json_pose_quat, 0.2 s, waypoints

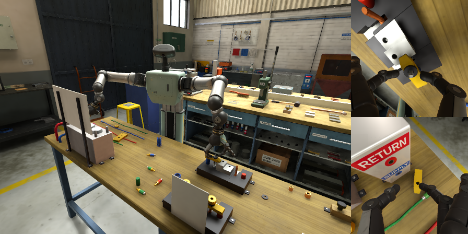R 490 -520 97, 39 -45 -80, -72 -69 4, 41, tips 0 -30 145, 23 102 129, 0 28 146, -23 101 131. L 575 552 100, -1 0 -100, 61 -79 -1, 40, tips 0 30 129, 23 -101 131, 0 -28 131, -23 -101 130. Base. Camera 1462 664 655, -87 -35 -35, -38 93 2
{"right": {"position": [0.490, -0.520, 0.097], "rotation": [0.139, 0.875, -0.368, 0.281], "gripper": 0.041, "thumb": [0.000, -0.030, 0.145], "index": [0.023, 0.102, 0.129], "middle": [0.000, 0.028, 0.146], "ring": [-0.023, 0.101, 0.131]}, "left": {"position": [0.575, 0.552, 0.100], "rotation": [0.002, -0.946, -0.323, 0.003], "gripper": 0.040, "thumb": [0.000, 0.030, 0.129], "index": [0.023, -0.101, 0.131], "middle": [0.000, -0.028, 0.131], "ring": [-0.023, -0.101, 0.130]}, "base": [0.000, 0.000, 0.000]}

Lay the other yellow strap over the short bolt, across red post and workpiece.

{"right": {"position": [0.486, -0.543, 0.078], "rotation": [0.158, 0.853, -0.416, 0.273], "ring": [-0.023, 0.104, 0.128]}, "left": {"index": [0.023, -0.103, 0.129], "middle": [0.000, -0.027, 0.131], "ring": [-0.023, -0.103, 0.129]}}
